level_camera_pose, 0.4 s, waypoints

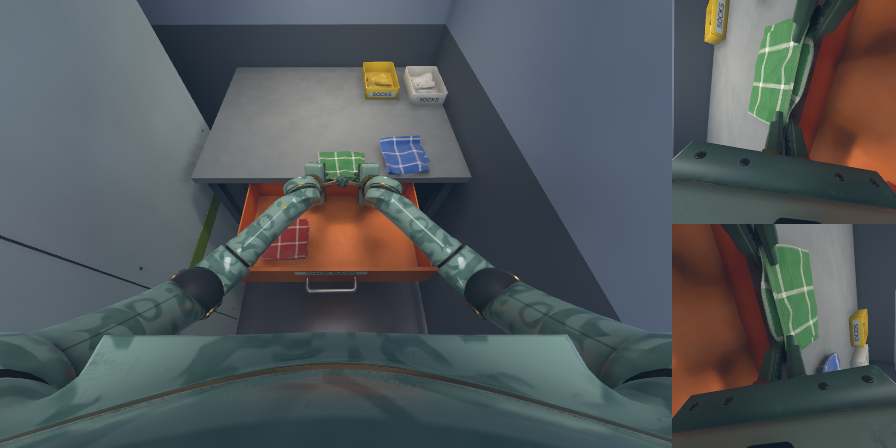R 70 546 487, -20 59 79, -1 -80 60, 8. L -36 544 488, 21 58 79, 1 81 -59, 5. Base. Head 0 60. Camera 1357, 0 87 50, 100 0 0
R518636372480559579499420560008 L491636372521558579501581441005 B500500500 E500500

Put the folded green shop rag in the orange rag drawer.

R518636373480558579500420559005 L491636372521558579501581441006 E499500
